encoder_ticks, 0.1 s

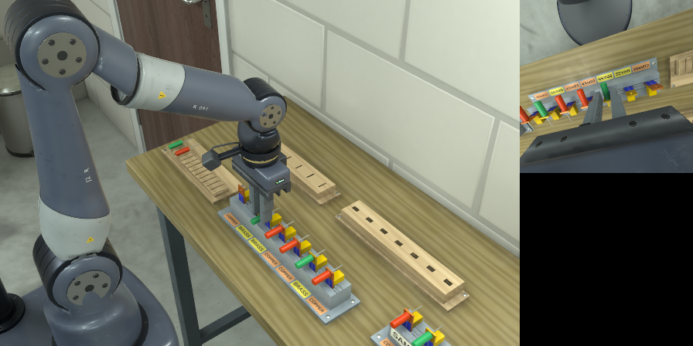R joints 9 13 106 0 62 -5, 382 -52 85, -2 1 -100, 8 100 1, 17. Torso joints 463. Base. Camera -112 -703 827, 47 62 -62, 77 -63 -4
2156,2195,3259,2052,2752,1989,17,463,0,0,2048

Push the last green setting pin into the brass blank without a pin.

2144,2182,3248,2052,2775,2001,17,463,0,0,2048
